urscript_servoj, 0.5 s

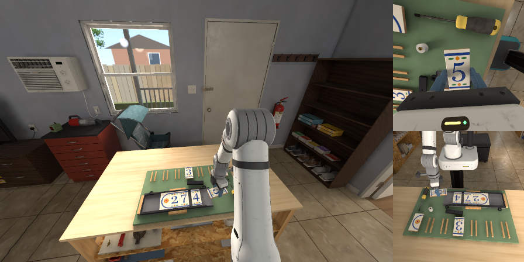R joints 9 27 122 1 30 69, 492 -64 78, 0 1 -100, -98 -20 0, 54. Torso joints 531. Camera 13 135 749, 87 -14 -48, -16 -99 0
servoj([0.1506, 0.4714, 2.1366, 0.0136, 0.5319, 1.2065])
rq_move(129)
set_torso([0.531])

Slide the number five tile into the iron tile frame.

servoj([0.0980, 0.4856, 2.1200, -0.0043, 0.5448, 0.1530])
rq_move(150)
